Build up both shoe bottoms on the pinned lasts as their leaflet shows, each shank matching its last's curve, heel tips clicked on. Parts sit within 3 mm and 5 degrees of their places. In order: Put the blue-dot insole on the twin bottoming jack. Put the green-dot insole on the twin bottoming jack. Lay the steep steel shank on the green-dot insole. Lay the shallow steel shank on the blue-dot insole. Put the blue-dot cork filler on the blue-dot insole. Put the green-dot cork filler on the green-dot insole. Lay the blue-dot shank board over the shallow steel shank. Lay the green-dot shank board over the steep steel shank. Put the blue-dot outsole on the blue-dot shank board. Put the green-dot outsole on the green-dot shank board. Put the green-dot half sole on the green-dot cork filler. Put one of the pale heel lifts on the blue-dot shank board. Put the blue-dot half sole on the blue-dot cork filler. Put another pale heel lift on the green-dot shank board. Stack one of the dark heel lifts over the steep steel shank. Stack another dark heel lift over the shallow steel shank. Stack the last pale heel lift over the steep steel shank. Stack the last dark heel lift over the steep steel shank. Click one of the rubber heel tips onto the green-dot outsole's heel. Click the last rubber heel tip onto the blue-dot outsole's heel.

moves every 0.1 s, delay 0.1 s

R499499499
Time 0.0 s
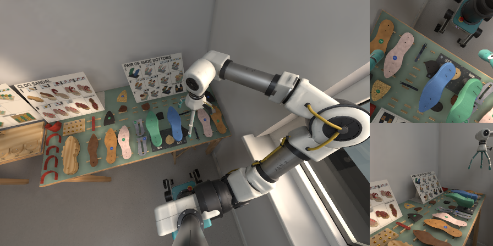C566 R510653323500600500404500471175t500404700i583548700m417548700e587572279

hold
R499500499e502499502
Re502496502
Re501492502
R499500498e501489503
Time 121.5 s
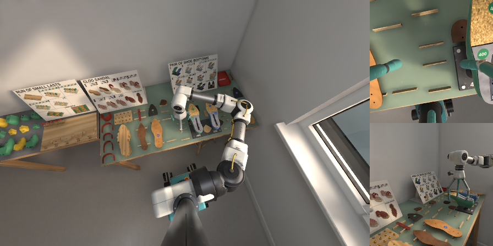C566 R485733351500600502585501448114t500436700i554531700m445532699e573670343

R434513508501528502500
R434513507501528502500
R434512507501526502500
R434512508501524501500
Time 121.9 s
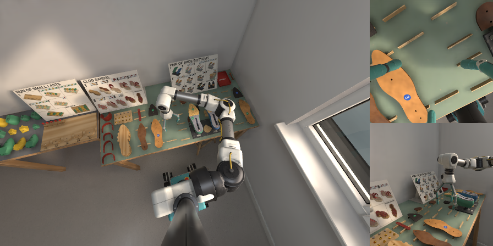C566 R462738354499600502563502422114t500436700i554531700m445532699e551674346

R437513508501521501500
R442516507501518501500
R455521505501513502500
R471527503
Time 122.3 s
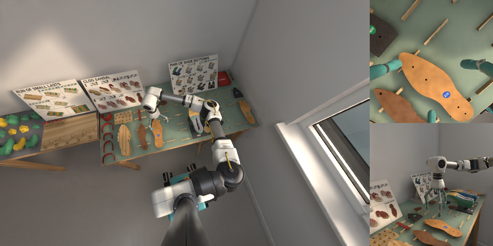C566 R442744358499600502543502410114t500436700i554531700m445532699e531676345

R486525501
R494516500
hold
hold
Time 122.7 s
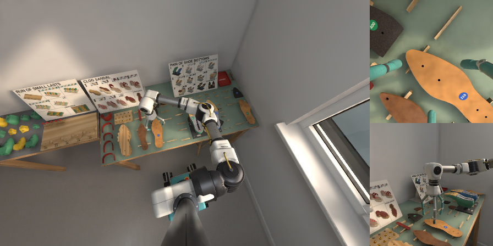C566 R439751358498600502541503409114t500436700i554531700m445532699e528679344

R500499498
hold
R500505498
R499516498500501500500
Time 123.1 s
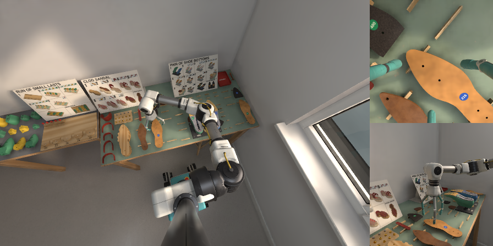C566 R439751358498600503542503409114t500436700i554531700m445532699e529680344

R499524498
R498526498
R499519499500500500500
R499510499
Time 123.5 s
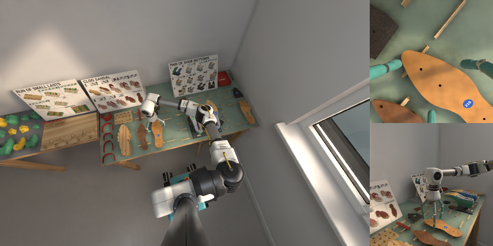C566 R439760358498600502541503409114t500436700i554531700m445532699e528683342

hold
hold
Rt500506500i496498500m505497500
Rt500511500i491495500m510494500
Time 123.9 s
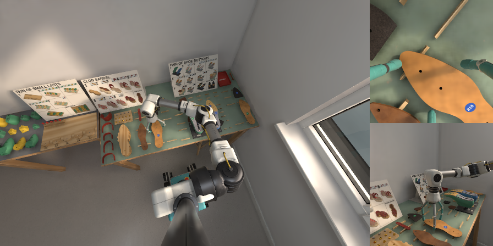C566 R438761358498600502541503409111t500438700i553531700m446531699e528684342

Rt500512500i490494500m510494500
Rt500502500i498499500m502498500
Rt500502500i496498500m504498500
Rt500503500i495498500m506497500
hold
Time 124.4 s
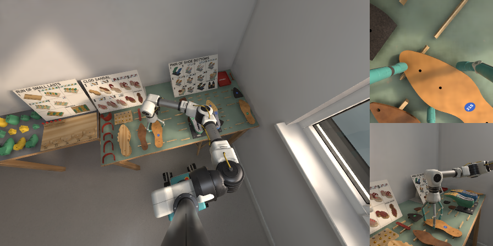C566 R438761358498600502541503409094t500448700i547526700m453526700e528684342

hold
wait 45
R500497498
R500496498
R499494499
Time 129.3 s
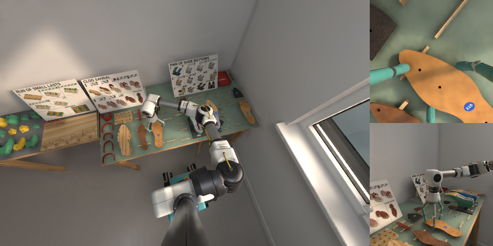C566 R439760358498600502541503409091t500451700i547526700m454525700e528684342

R499488499
R499479499
R499466499
R500454499
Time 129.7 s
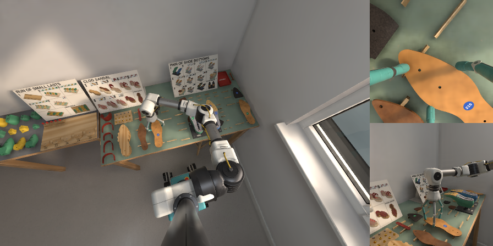C566 R438756358498600502541503409091t500451700i547526700m454525700e528681343

R504444500
R510440501
R524446506
R538457510
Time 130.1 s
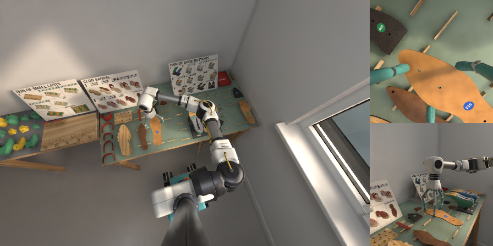C566 R441737359498600503541504409091t500451700i547526700m454525700e532672346

R551473514
R559484516
R562491517
R562493517
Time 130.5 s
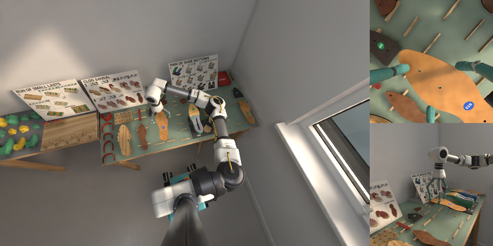C566 R458728364498600503541504409091t500451700i547526700m454525700e550669348

R562494517500500499500
R562494517
R562494517
R562494517
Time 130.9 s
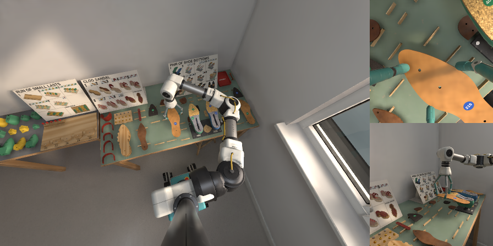C566 R480726370498600503541504409091t500451700i547526700m454525700e569667344

R562494517
R562494517
R562493517
R561493517501500500500
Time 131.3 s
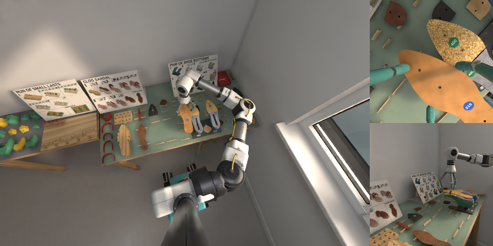C566 R502724377498600503541504409091t500451700i547526700m454525700e586665338

R561493517
R562493517501500499500
R562493517
R560493517
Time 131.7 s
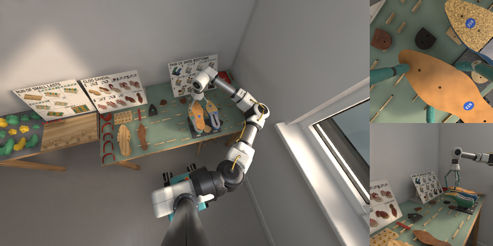C566 R524722383498600504541504409091t500451700i547526700m454525700e600663330

R554495515
R547497513
R537504510
R528512507
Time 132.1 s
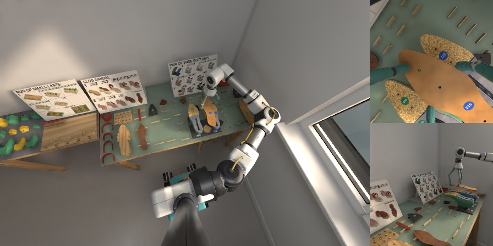C566 R543721389498600504541504409091t500451700i547526700m454525700e607661323

R517519504
R509522501
R503516499501500500500
hold
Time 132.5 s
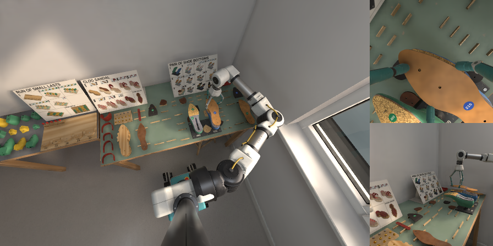C566 R549728390498600504541504409091t500451700i547526700m454525700e609663321

R499500499
hold
hold
hold
hold
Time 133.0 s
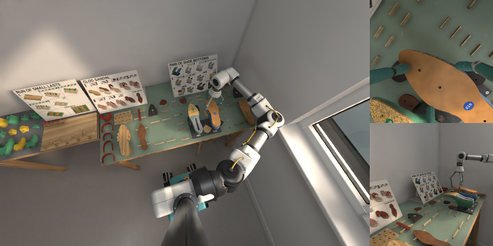C566 R549730391498600505541505409091t500451700i547526700m454525700e610663321

R498498498
hold
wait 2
R500500498498500500500
R500502497496499499500
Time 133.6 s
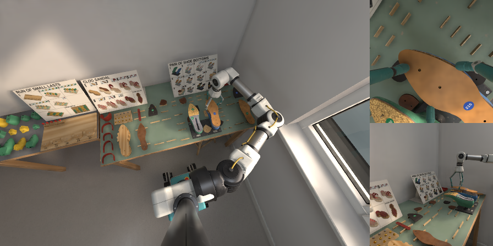C566 R549729390498600505541505409091t500451700i547526700m454525700e609663321

hold
R499501498
R499503499
R500508499
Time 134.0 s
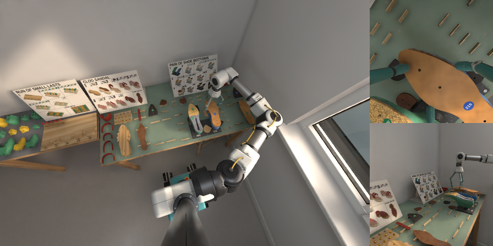C566 R549731390499600501542501409091t500451700i547526700m454525700e608663322

R500514499
R500516498
R499511498
hold
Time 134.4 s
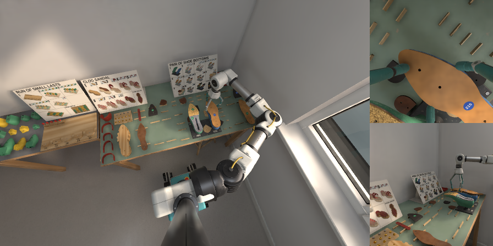C566 R549736390499600501542501409091t500451700i547526700m454525700e608665322

hold
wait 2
Rt500497500i497500500m502501500
Rt500492500i502503500m497503500
Rt500490500i505504500m494505500
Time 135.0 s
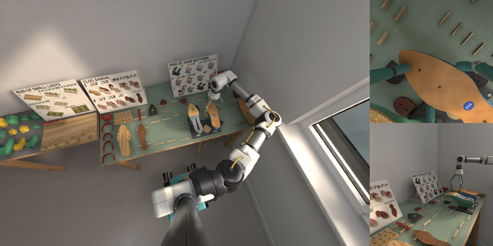C566 R549737390499600501542501409093t500449700i547526700m453525700e608665322

Rt500492500i505504500m494505500
Rm497503500
R499496499t500498500i502502500m498501500
R499484499t500497500i503502500m497501500
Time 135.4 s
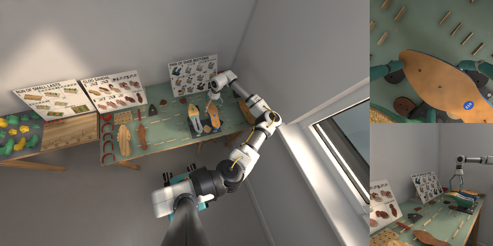C566 R549736390499600501542501409109t500439700i552530700m448531700e608665322

R500470499
R504466500500499500500
R511473501500496500500
R527490505499487499500
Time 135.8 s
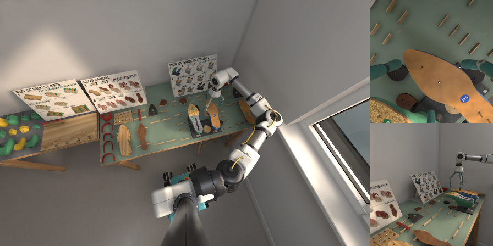C566 R550728390499600501542502409114t500437700i555532700m445531700e609662322

R543503509499477499500
R555512512499466498500e513494488
R561515513498459498500
R560515513498455498500
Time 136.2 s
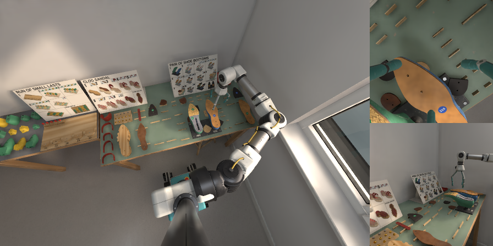C566 R565729394500600499567499426114t500437700i555532700m445531700e613660318

R558515513498453499500
R556515513498452499500
R556514512497451499500
R556514512497451500500
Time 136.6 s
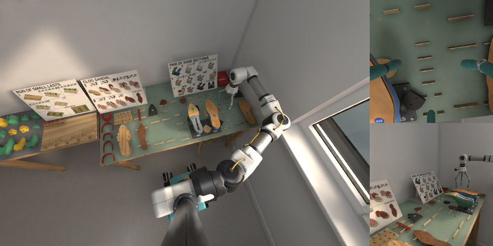C566 R586735398502600497596497474114t500436700i555532700m445531700e614660316

R556514512497451500500
R559515513497452500500
R560515513497453500500
R560515514497458500500
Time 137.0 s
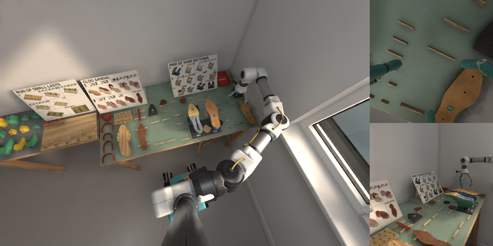C566 R607741403504600494595498532114t500436700i555532700m445531700e612662319

R557515513497464500500
R543516508498475500500
R527516504499486499500
R511511500500494499500
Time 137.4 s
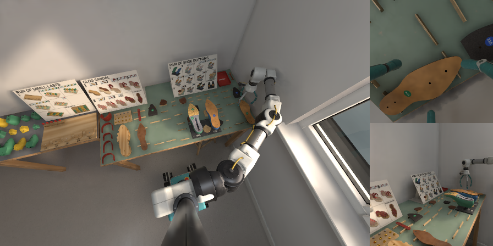C566 R625747407505600492575502566114t500436700i555532700m445531700e604663325

hold
R500500498
hold
hold
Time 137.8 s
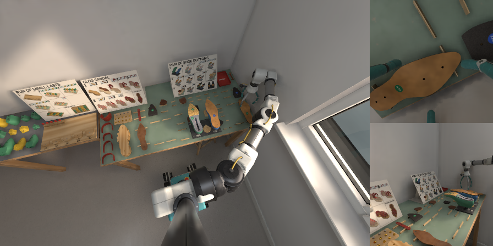C566 R627749408506599492573501568114t500436700i555532700m445531700e603664326

hold
R498496495502504500500t500499500i501500500m499501500
R498495491503510499500
R500495486506522499500
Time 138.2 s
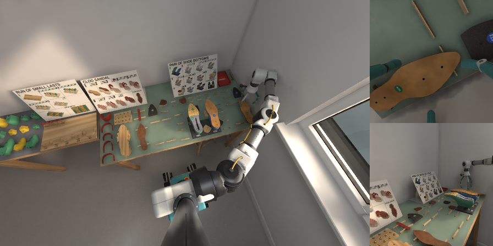C566 R627749407506600493576500565116t500436700i555532700m444532700e606664323

R500496482508532500500
R500497481509540501500
R500498481510543501500
R499499482509545502500
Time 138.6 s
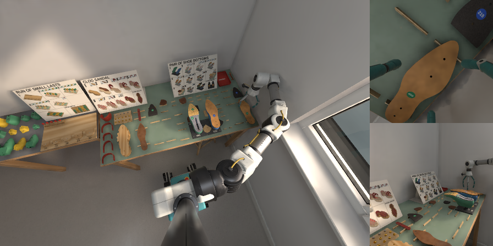C566 R627748402506600501596494527116t500436700i555532700m444532700e617663312

R499499482509545503500
R500499482509545505500
R500499482510544505500
R500499481509542506500
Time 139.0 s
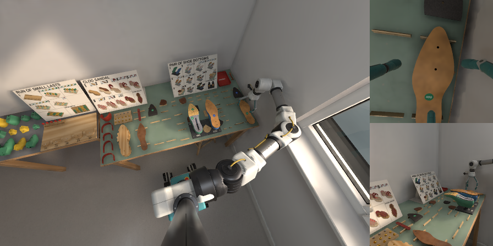C566 R628749397504599510596498472116t500436700i555532700m444532700e625660301

R499499481508538506500
R500502485506528505500
R499507489504517503500
R499515494
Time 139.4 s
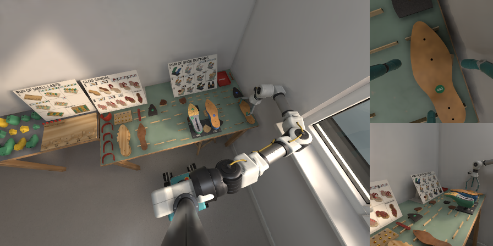C566 R628750393504599516579507439116t500436700i555532700m444532700e629656293

R498522497
R498525498500501500500
R498521498t500502500i499499500m502499500
R499512498t500508500i494497500m506496500
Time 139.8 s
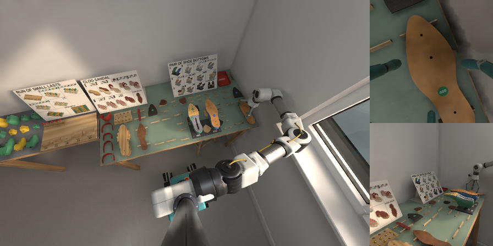C566 R627758392504599517577508437115t500436700i555532700m444532700e628658294

R499505498t500512500i491495500m510495500
Rt500511500i491495500m510494500
Rt500505500i497498500m504498500
Rt500501500i500499500
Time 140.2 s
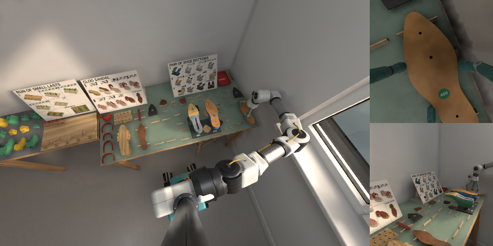C566 R627760392504599517577508437095t500447700i549529700m455526700e628659294

Rt500503500i496497500m503499500
hold
Ri495496500
Rm502500500
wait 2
R499497499
hold
R499495499
R499493498i497496500m502501500
R499486498
R499477498
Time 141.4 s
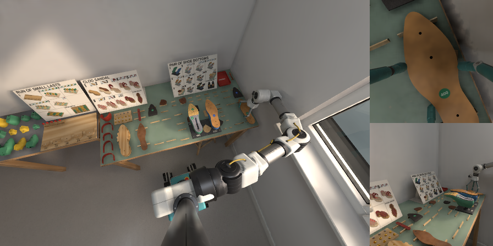C566 R627759392504599517577508437095t500447700i549528700m455526700e629658294

R499461499i496496499m502498499
R497449498
R488442496
R476445493
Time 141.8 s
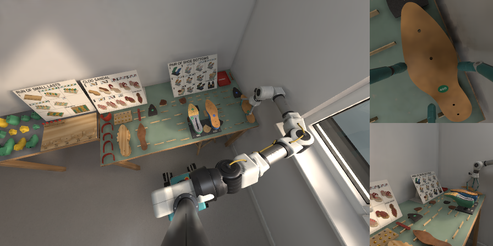C566 R627746392504598517577508437093t500447700i548528699m458525699e630654291

R459459490
R444474486
R435485484
R432489483500500501500
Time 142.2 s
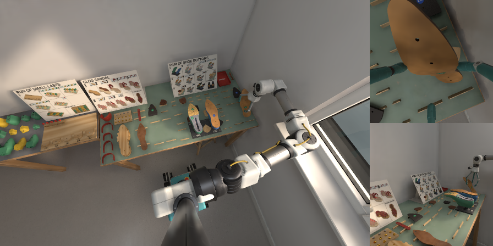C566 R612732389504598517577508437092t500447700i548528699m458525699e631652290

R432491484501500501500
R432491483
R431492483
R431491483501499501500e490506521
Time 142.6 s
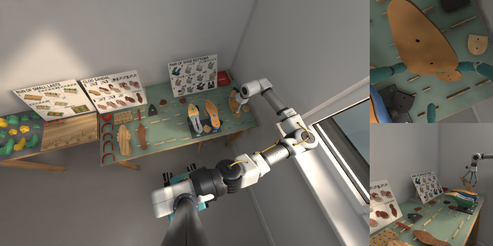C566 R589730383504598518577509437092t500447700i548528699m458525699e629654293

R431492484
R432492483
R431492483
R432492483500500501500i496497500
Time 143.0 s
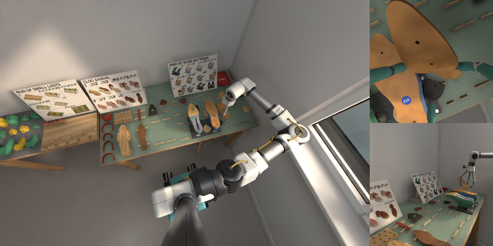C566 R565727378503598519578510438091t500449700i548528699m458525699e624657303

R432492484501500501500t500505499i495498500m503498500
R432492483t500501500i498500501m499500501
R441493485501500500500i499500500
R462495490
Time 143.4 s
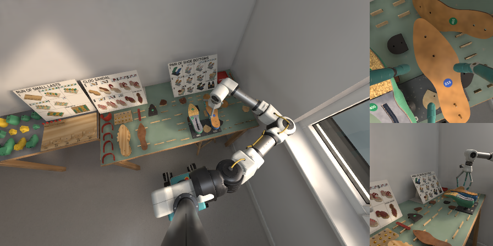C566 R541725373502598520578511438085t500451699i543525700m458524700e614662316

hold
hold
hold
hold
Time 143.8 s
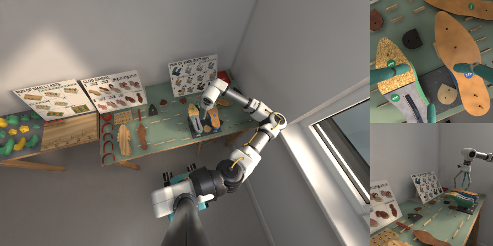C566 R535724371503598521578511438086t500451700i543525699m457524700e612663318

R499498499t500499500
R500493502t500494500i505503501m495503500
R502490507t500488500i510506501m490506500
R507494522498499499500t500488500i511506500m489507500
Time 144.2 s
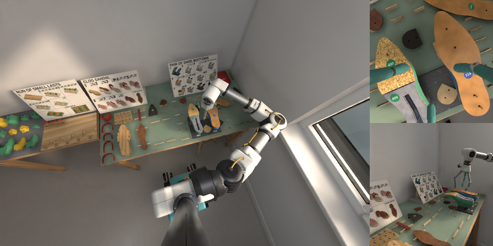C566 R535723372502598520578511438094t500446700i546527700m454526700e612663319

R511501537496498499500
R515508551493497499500
R517511558492497499500
R519512561491496498500
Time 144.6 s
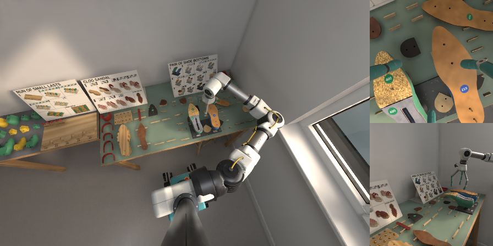C566 R539724385503599514579506439114t500437700i555531700m445532700e607664323

R519511562490496498500
R519512562490496498500
R518511561491496498500
R517511555493496499500
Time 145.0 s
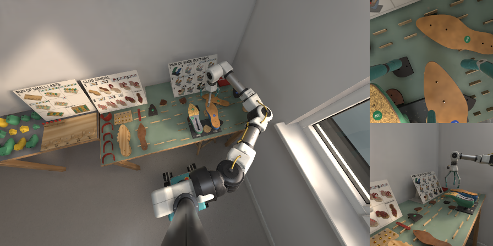C566 R546729406504600501582497443114t500437700i555531700m445532700e592665334

R515509549494497499500
R513513541495497499500
R510523533
R507534523
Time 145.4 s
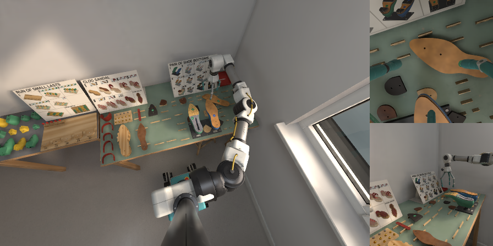C566 R552734423504600491584492447114t500437700i555531700m445532700e572662343

R505539512
R502534504
R501521499
R500508498
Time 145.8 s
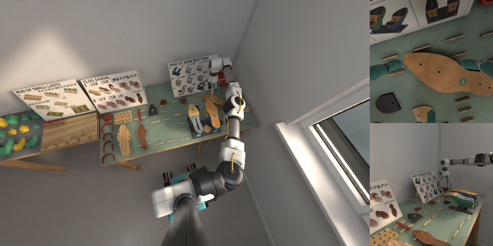C566 R554747428505599491584491447114t500437700i555531700m445532700e565666345

hold
hold
hold
R501508496499498500500
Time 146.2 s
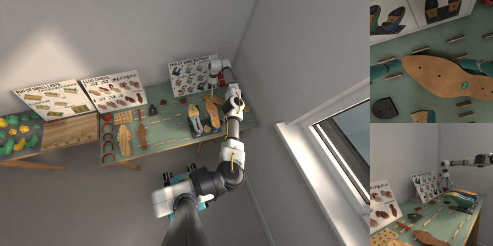C566 R554748428505600492584492447114t500437700i555531700m445532700e566666345

R502517495498496500500
R502523494498495500500
R501521495
R501518495499498500500
